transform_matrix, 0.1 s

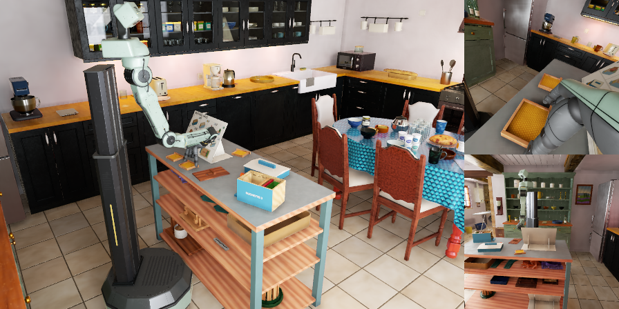R 284 343 30, -23 -22 -95, -67 74 -1, 77, tips 19 -10 148, 20 119 150, 8 52 90, -13 48 80. Base. Camera 554 -1878 1007, 1 92 -39, 100 -1 -1
matrix: -0.704 -0.671 -0.233 0.284 -0.632 0.741 -0.224 0.343 0.323 -0.011 -0.946 0.030; gripper: 0.077; thumb: 0.019 -0.010 0.148; index: 0.020 0.119 0.150; middle: 0.008 0.052 0.090; ring: -0.013 0.048 0.080
base: 0.000 0.000 0.000

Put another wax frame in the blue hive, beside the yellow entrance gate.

matrix: -0.705 -0.671 -0.231 0.283 -0.633 0.742 -0.222 0.343 0.320 -0.011 -0.947 0.019; thumb: 0.019 -0.010 0.149; index: 0.020 0.122 0.149; ring: -0.013 0.049 0.080
